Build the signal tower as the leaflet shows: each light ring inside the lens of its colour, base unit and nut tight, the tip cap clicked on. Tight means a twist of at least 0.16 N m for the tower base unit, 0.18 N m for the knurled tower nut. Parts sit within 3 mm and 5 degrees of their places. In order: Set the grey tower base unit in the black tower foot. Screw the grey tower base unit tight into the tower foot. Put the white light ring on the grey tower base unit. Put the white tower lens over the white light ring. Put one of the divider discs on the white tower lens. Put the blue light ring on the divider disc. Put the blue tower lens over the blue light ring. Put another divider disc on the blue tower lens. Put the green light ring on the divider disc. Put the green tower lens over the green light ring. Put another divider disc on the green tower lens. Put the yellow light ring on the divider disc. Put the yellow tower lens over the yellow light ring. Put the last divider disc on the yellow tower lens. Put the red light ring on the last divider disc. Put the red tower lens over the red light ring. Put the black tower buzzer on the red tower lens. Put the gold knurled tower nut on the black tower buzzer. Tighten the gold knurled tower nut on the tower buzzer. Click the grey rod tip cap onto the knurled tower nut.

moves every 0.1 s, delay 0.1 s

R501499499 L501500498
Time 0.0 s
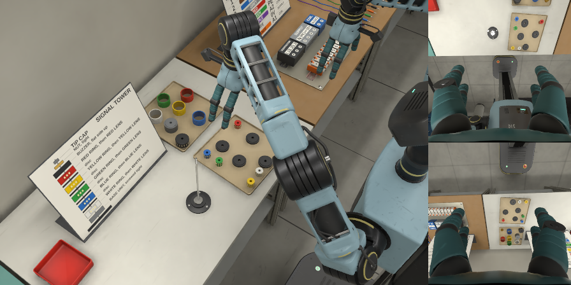C554 R584712473500600500442500419112t519434631i519566631m481566631r481434631e657681477 L513704425500600500558500581112t519566631i519434631m481434631r481566631e542676359

B501498504
B503492515
R500500499 L500499499 B507483530
B511475544
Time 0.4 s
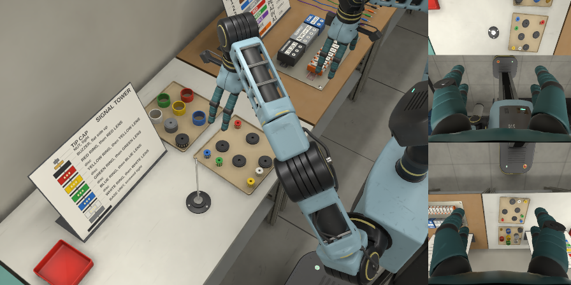C554 R581711473500600500445500416112t519434631i519566631m481566631r481434631e653681482 L512704423501600500555500584112t519566631i519434631m481434631r481566631e544676359

B515468556
B518463566
B520459573
B521457577
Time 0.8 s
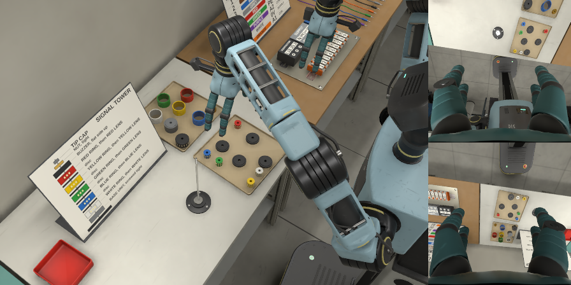C554 R567712481500600500461500408112t519434631i519566631m481566631r481434631e636681502 L508704419501600500539500592112t519566631i519434631m481434631r481566631e550676362

B521457577
B520459574
B518463568
B515468559
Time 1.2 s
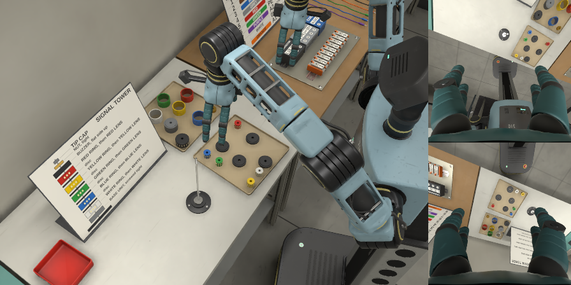C554 R548712486500600500481500402112t519434631i519566631m481566631r481434631e612681520 L504704413501600500518500598112t519566631i519434631m481434631r481566631e558676365

B512474547
B508482533
B504490517
hold
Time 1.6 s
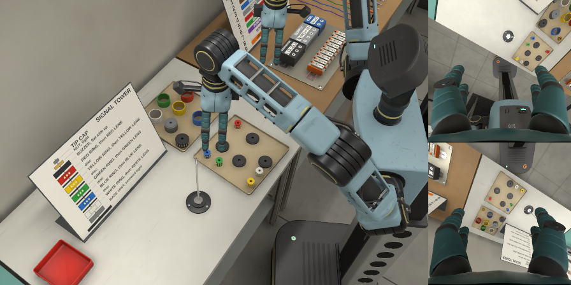C554 R539712487500600500491500400112t519434631i519566631m481566631r481434631e599680527 L502704409501600500508500600112t519566631i519434631m481434631r481566631e561676367

hold
hold
hold
hold
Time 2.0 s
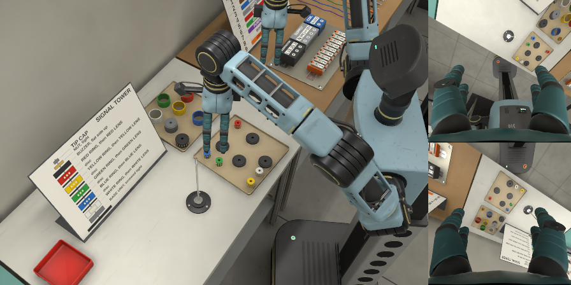C554 R540712486500600500491500400112t519434631i519566631m481566631r481434631e600681527 L503704409500600500508500600112t519566631i519434631m481434631r481566631e561676368

hold
R501499505500501501500
R500500516500503504500
R497501535500507507500
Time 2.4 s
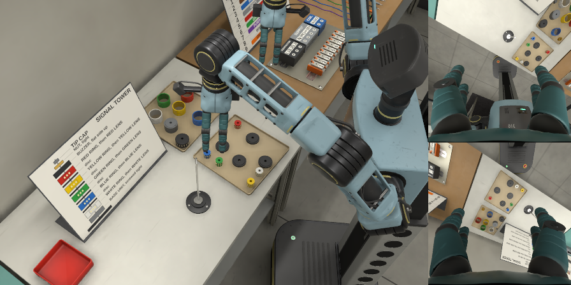C554 R539712488499600500490500400112t519434631i519566631m481566631r481434631e600681528 L502704409501600500508500600112t519566631i519434631m481434631r481566631e561676368

R495505555500510511500e523523526
R495512573499513514500e529534534
R495522585499514516500e532547540
R494534587498513516500e529561542
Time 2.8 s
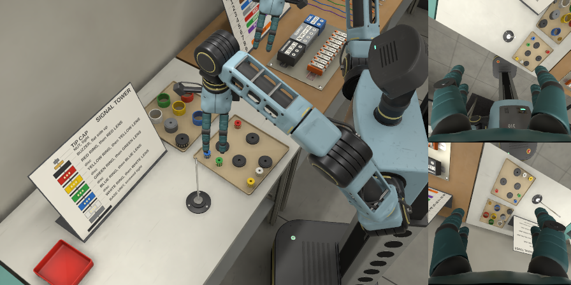C554 R537715508486599499478496402112t519434631i519566631m481566631r481434631e609691538 L502704409501600500508500600112t519566631i519434631m481434631r481566631e561676368

R490548580499510515500e521573540
R482560563499505515500e508583535
R472566539500499515500e493589528
R460566510502493515500e477588517
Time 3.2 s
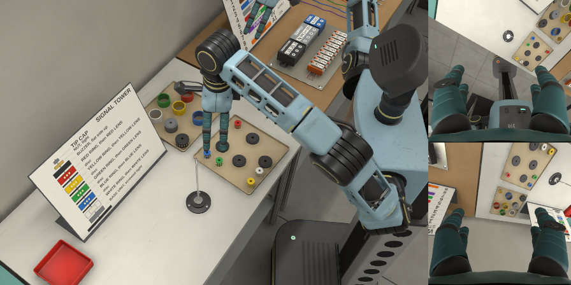C554 R532732532469595497472488405112t519434631i519566631m481566631r481434631e613717551 L503704409501600500508500600112t519566631i519434631m481434631r481566631e561676368

R450558482504487516500e460583508
R444545457506483517500e450572498
R443529438508480519500e442561489
R448513427509479520500e440546483
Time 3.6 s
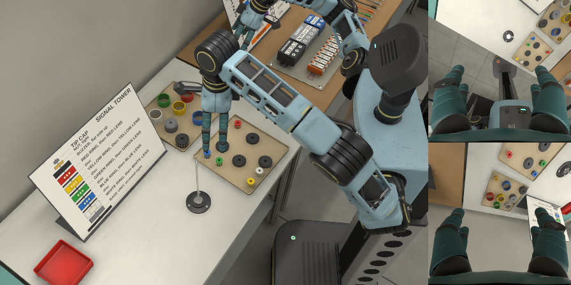C554 R515749524454589495489489401112t519434631i519566631m481566631r481434631e599741552 L502704409500600500508500600112t519566631i519434631m481434631r481566631e561676367

R457501426509479519500
R468493434507482517500
R478491448506486514500
R488492466503491510500
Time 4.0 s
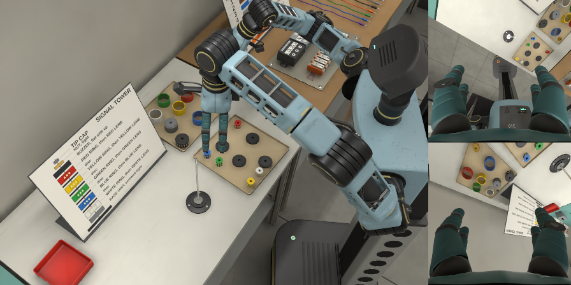C554 R502748503440579492511498401112t519434631i519566631m481566631r481434631e583750546 L502704409500600500508500600112t519566631i519434631m481434631r481566631e561676368

hold
R499497492
R500499497
hold
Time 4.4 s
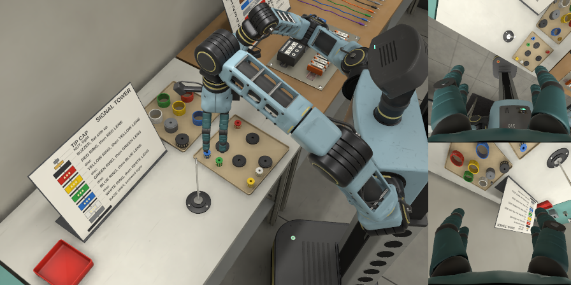C554 R501747498436577490515500401112t519434631i519566631m481566631r481434631e581751545 L503704409500600500508500600112t519566631i519434631m481434631r481566631e561676368

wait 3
R502499499
R503498498
hold
hold
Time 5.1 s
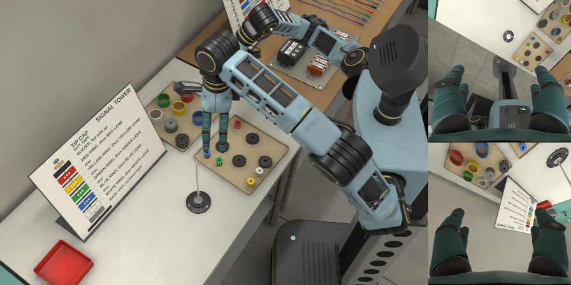C554 R501747498436576490515500401112t519434631i519566631m481566631r481434631e581751545 L503704409501600500508500600112t519566631i519434631m481434631r481566631e561676368

hold
hold
R495510500501498500500t500509500i500491500m500491500r500509500
R488522502501496500500t500512500i500488500m500488500r500512500
R478539505501493500500t500511500i500489500m500489500r500511500
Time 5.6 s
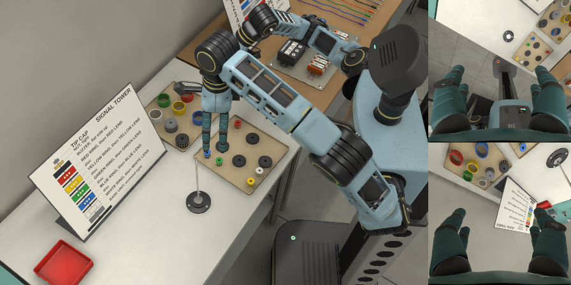C554 R499749498437577489517500401101t519442632i519559632m481559632r481441632e582751545 L503704409500600500508500600112t519566631i519434631m481434631r481566631e561676368

R471553507500491500500t500511499i500489499m500489499r500511499
R466563508500490500500t500511500i500489500m500489500r500511500
R463568509500489501500t500511500i500489500m500489500r500511500
R462570509500488501500t500505500i500489500m500489500r500511500
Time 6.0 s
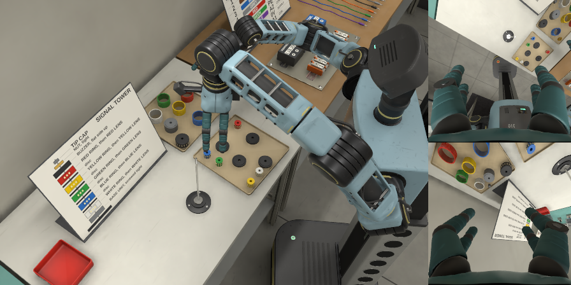C554 R489768501439577482527500404075t519455631i519546631m481546631r481454631e584757544 L503704409500600500508500600112t519566631i519434631m481434631r481566631e561676368

R462571510501488501500t500503500i500495500m500495500r500505500
R462571510501488501500t500504500i500497500m500497500r500503500
R462571510501488501500t500503500i500497500m500497500r500503500
R462569509500489501500t500505500i500493500m500493500r500507500
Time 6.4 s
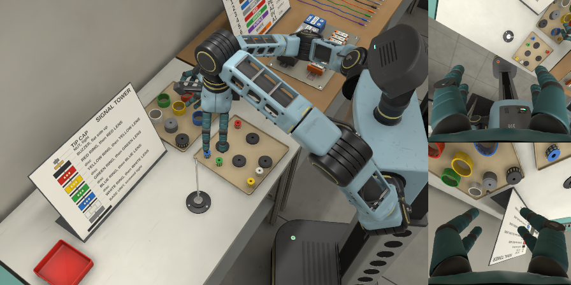C554 R476790504442577474540500409064t519460631i519540631m481540631r481460631e581765538 L503704409500600500508500600112t519566631i519434631m481434631r481566631e561676368

R464566508500489501500t500502500i500498500m500498500r500502500
R471555506501491501500t500505499i500493499m500493499r500507499
R478542505501494501500t500499500i500501500m500501500r500499500
R488525503t500499500
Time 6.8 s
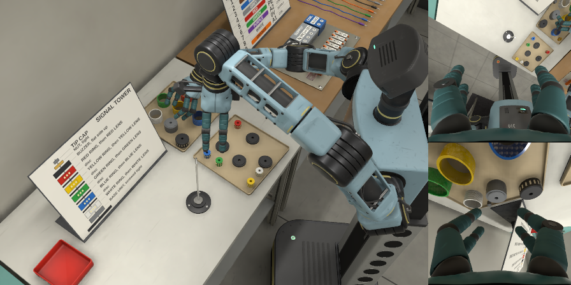C554 R466809507445577467551499414055t519464631i519535631m481535631r481465631e573769530 L502704409500600500508500600112t519566631i519434631m481434631r481566631e561676368

R495512501
hold
R500500499501500500500
hold
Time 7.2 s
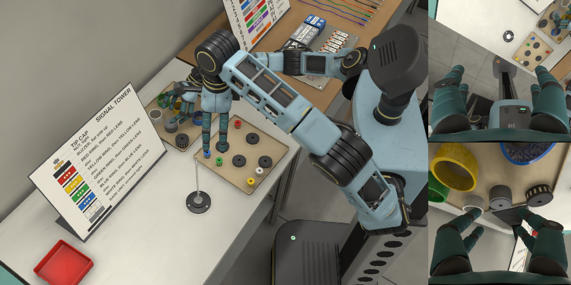C554 R464813507445577467551500414059t519462631i519538631m481538631r481463631e572770529 L503704409500600500508500600112t519566631i519434631m481434631r481566631e561676368

hold
hold
R495503494
R490509490
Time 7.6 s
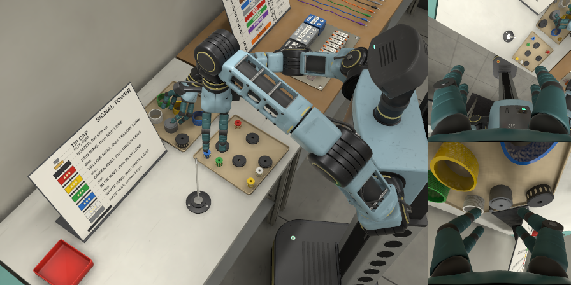C554 R464813507445577467551500414059t519462631i519538631m481538631r481462631e571770528 L502704409501600500508500600112t519566631i519434631m481434631r481566631e561676368

R487516488
R489520490
R493521493500500501500
R497519496
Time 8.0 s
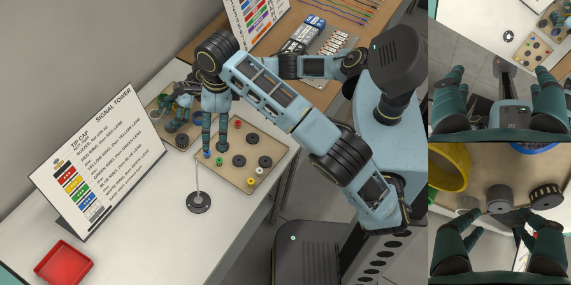C554 R460819504445577467552500414059t519462631i519538631m481538631r481462631e567771523 L502704409501600500508500600112t519566631i519434631m481434631r481566631e561676368

R500513498
R501506498500500500500
hold
hold
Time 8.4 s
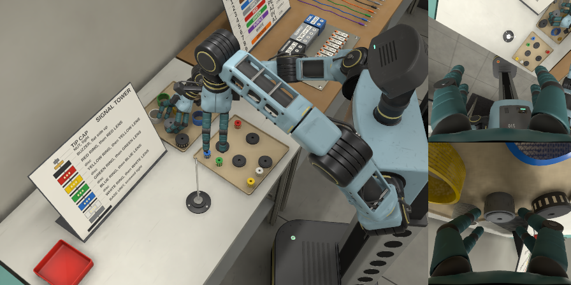C554 R459822503445577467552500414059t519462631i519538631m481538631r481462631e566772522 L503704409500600500508500600112t519566631i519434631m481434631r481566631e561676368

hold
R501499500t500506500i500494500m500494500r500506500
Rt500512500i500488500m500488500r500512500
Rt500501500i500498500m500498500r500502500
Rt500504500i500492499m500492499r500508499
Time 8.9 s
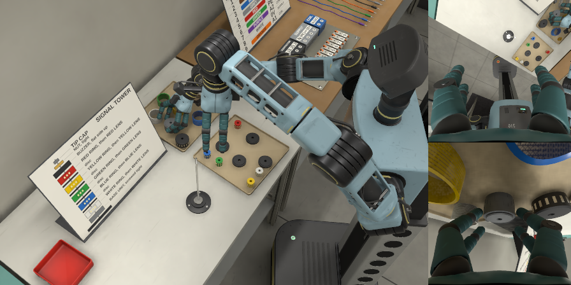C554 R459822503445577467552500414047t519469631i519532632m481531631r481469632e566772522 L503704409501600500508500600112t519566631i519434631m481434631r481566631e561676368

Rt500506499i500489498m500491498r500509498
hold
Rt500509498i500488497m500492498r500508498
R501497499m500495499r500505499
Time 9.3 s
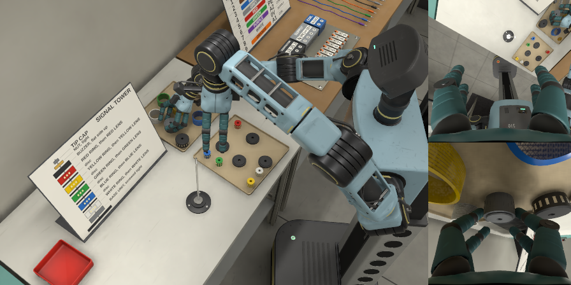C554 R459822503445577467552500414046t519469631i519531631m481523630r481477630e566772522 L502704409501600500508500600112t519566631i519434631m481434631r481566631e561676368

R501485499
R501471498t500508499
R503454493500498500500
R506443485500494500500
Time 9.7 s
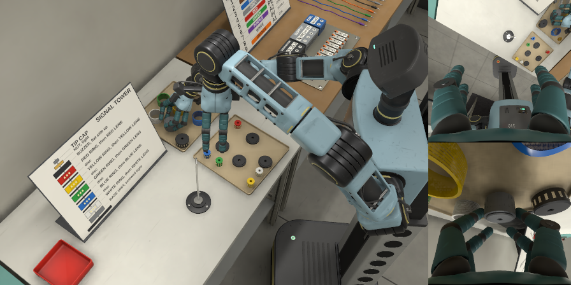C554 R459817503445577467552500414045t519470631i519531631m481519629r481481629e567770524 L502704409501600500508500600112t519566631i519434631m481434631r481566631e561676368

R512438470500488500500
R517437454500482500500
R522439442500477500500
R524440435500474500500
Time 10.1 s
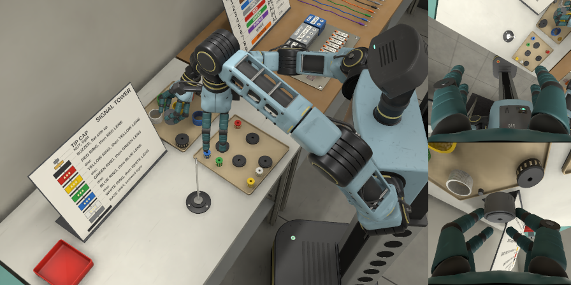C554 R463798494449577461562501421045t519470631i519531631m481519629r481481629e566766527 L503704409501600500508500600112t519566631i519434631m481434631r481566631e561676368

R525441433499473500500
R525441432499473500500
R525441433499473499500
R525441433500473499500
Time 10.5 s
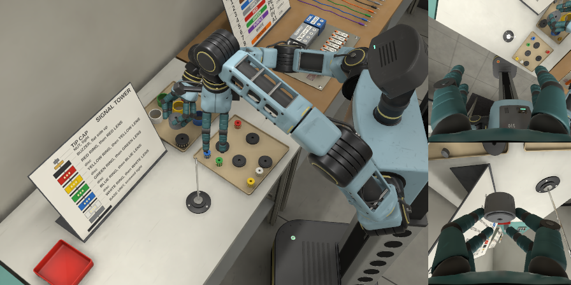C554 R470780473462576448581501442045t519470631i519531631m481519629r481481629e560761523 L502704409501600500508500600112t519566631i519434631m481434631r481566631e561676368

R525441433500473500500
R525441433500473500500
R525442433500474500500
R525447434500476500500
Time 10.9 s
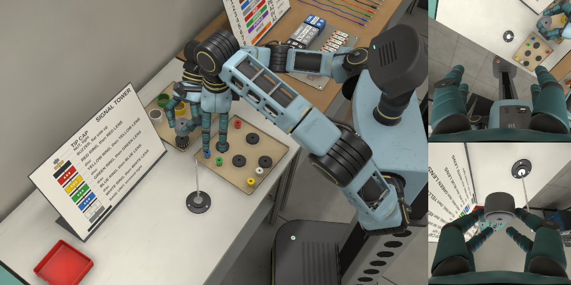C554 R478762452479577439595500467045t519470631i519531631m481519629r481481629e550753514 L502704409501600500508500600112t519566631i519434631m481434631r481566631e561676368

R524460438500481500500
R522474443499487500500e484487463
R519488451e490496471
R515497461499497500500
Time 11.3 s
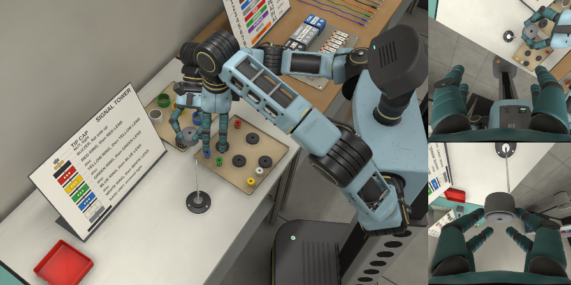C554 R485749432492577437599500487045t519470631i519531631m481519629r481481629e544747502 L502704409501600500508500600112t519566631i519434631m481434631r481566631e561676368

R510500475
R506500487
hold
hold
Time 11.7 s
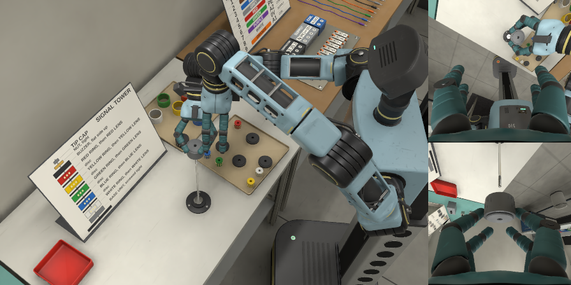C554 R488749424492577436599500489045t519470631i519531631m481519629r481481629e543747499 L502704409501600500508500600112t519566631i519434631m481434631r481566631e561676368

hold
hold
hold
R501500501
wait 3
R502505501
R502511502
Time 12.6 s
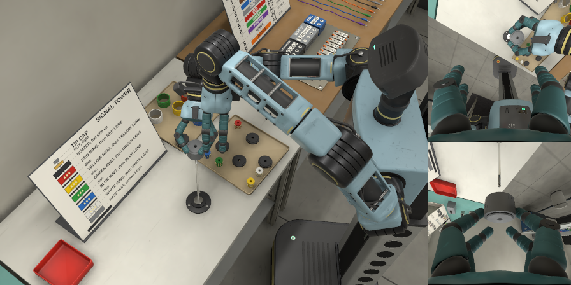C554 R488749424492576436599500489045t519470631i519531631m481519629r481481629e544747499 L502704409501600500508500600112t519566631i519434631m481434631r481566631e561676368

R501517502
R500518502
R500519502
R501519501
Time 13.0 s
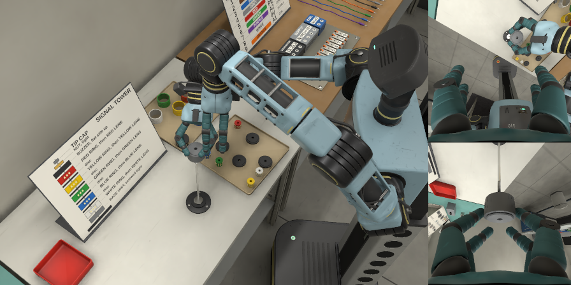C554 R488754424493576436599500489045t519470631i519531631m481519629r481481629e545751501 L502704409501600500508500600112t519566631i519434631m481434631r481566631e561676368

R502526501
R502534500
R501545500
R501554500
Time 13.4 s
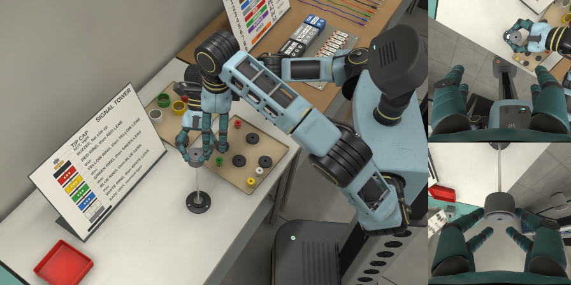C554 R488763425493576436599500489045t519470631i519531631m481519629r481481629e547756502 L503704409501600500508500600112t519566631i519434631m481434631r481566631e561676368

R501561500
R502564500
R502565500
R502566500501500500500
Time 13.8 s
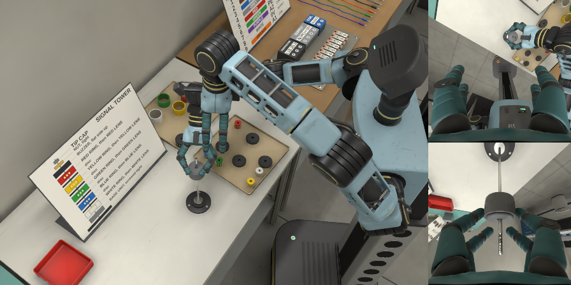C554 R488783425493576436599500489045t519470631i519531631m481519629r481481629e551765504 L502704409501600500508500600112t519566631i519434631m481434631r481566631e561676368

R501566500e514525494
R501566500
R501562500
R502556500
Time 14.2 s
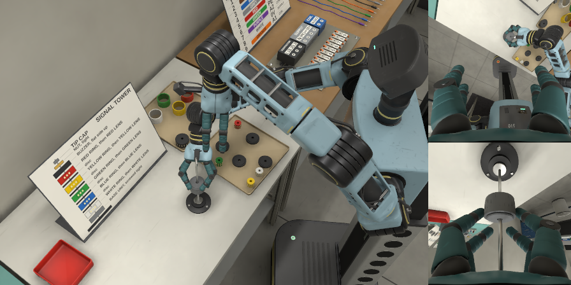C554 R488804425493577436599500489045t519470631i519531631m481519629r481481629e555772502 L502704409501600500508500600112t519566631i519434631m481434631r481566631e561676368

R502543500
R502530500
R501517500
hold
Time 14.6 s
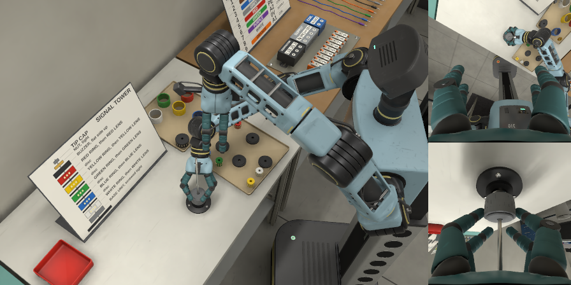C554 R488818425493577436599500489045t519470631i519531631m481519629r481481629e557776500 L502704409501600500508500600112t519566631i519434631m481434631r481566631e561676368

hold
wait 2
R501499500t500506499i500491499
Rt500502500i500497500
Rt500499500i500501500m500501500r500499500
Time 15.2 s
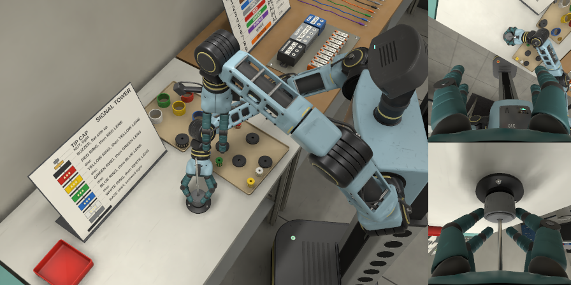C554 R488819425493577436599500489047t519469631i519532631m481519629r481481629e557776500 L502704409501600500508500600112t519566631i519434631m481434631r481566631e561676368

R502499502499500500500t500497500i500503500m500503500r500497500
R502500507495500501500t500495500i500505500m500506500r500494500
R503502513490500501500
R503504518486500502500t500499500i500501500m500509501r500491501
R501504520486500502500t500501500i500498500m500509501r500491501
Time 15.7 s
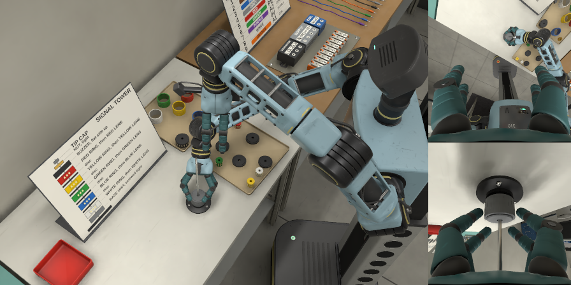C554 R488819427492573432599500489055t519465631i519536631m481524629r481476629e560778503 L502704409501600500508500600112t519566631i519434631m481434631r481566631e561676368

R486503520489500501500m500508501r500492501
R474501516m500505501r500495501
R487500500
R509500483
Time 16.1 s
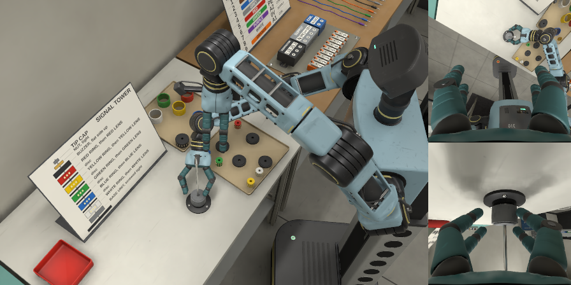C554 R484820433492564424599500489054t519466631i519535631m481533631r481467631e559777501 L503704409500600500508500600112t519566631i519434631m481434631r481566631e561676368

R511499466
R502499457i500496500
R507499463i500495500
R521499478i500492500
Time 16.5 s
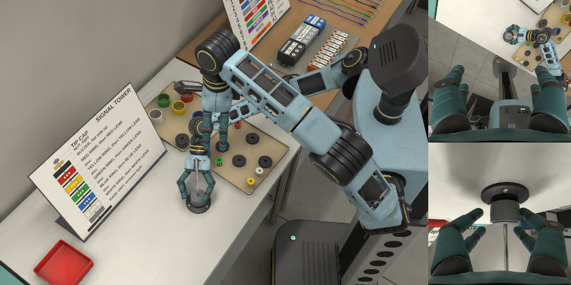C554 R485820424492564424599500489058t519466631i519539631m481533631r481467631e558778497 L503704409500600500508500600112t519566631i519434631m481434631r481566631e561676368

R521500505
R512499528i500499500
R517499537i500501500
R524499535e523508530
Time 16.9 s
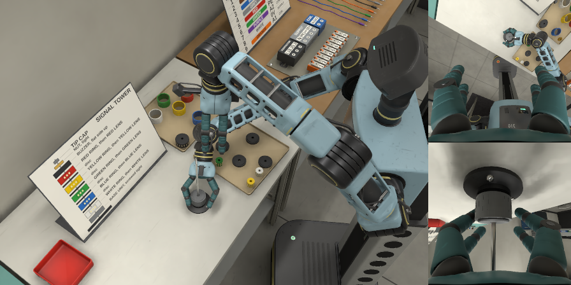C554 R490820425491564424599500489053t518463631i519533631m481534631r481467631e563780504 L502704409501600500508500600112t519566631i519434631m481434631r481566631e561676367

R498500527500500500500t500504499
R463500517t500507499
R463499499t500504500
R490499481t500501500
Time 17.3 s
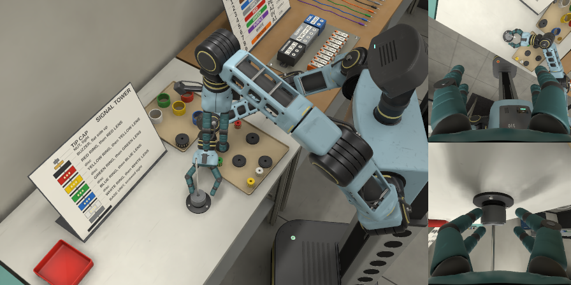C554 R487820434491564424599500489051t519467631i519533631m481534631r481467631e561778503 L503704409500600500508500600112t519566631i519434631m481434631r481566631e561676368

R504499466t500499500
R499498458t500499500
R506498463
R520499475i500494500
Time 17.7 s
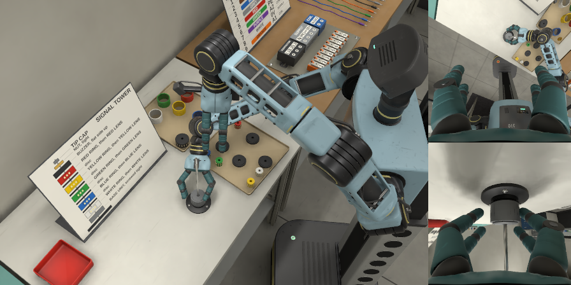C554 R486820424492564424599500489057t519466631i519540631m481534631r481467631e559778498 L503704410500600500508500600112t519566631i519434631m481434631r481566631e561676368

R521500502i500493499
R512499526i500498500
R515499537
R525499536
